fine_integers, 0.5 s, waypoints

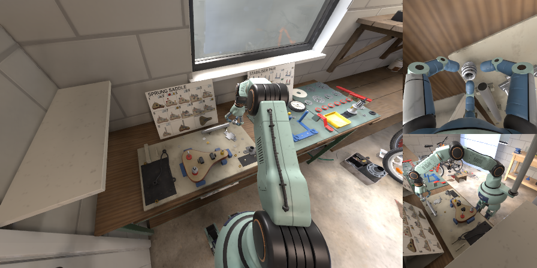R 573 -278 32, -1 0 -100, -59 81 0, 43, tips 0 -29 132, 25 15 133, -25 15 133. Base. Head -22 51. Camera 43 182 709, 59 -23 -77, -37 -93 0
57299,-27829,3220,9651,-29819,-20,4271,0,-2929,13223,2513,1481,13250,-2544,1515,13266,0,0,0,-3761,8860

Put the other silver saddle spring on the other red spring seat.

57304,-27852,2785,9629,-29840,-61,3235,0,-2329,13223,2113,1181,13250,-2144,1215,13266,25,53,3,-3747,8864
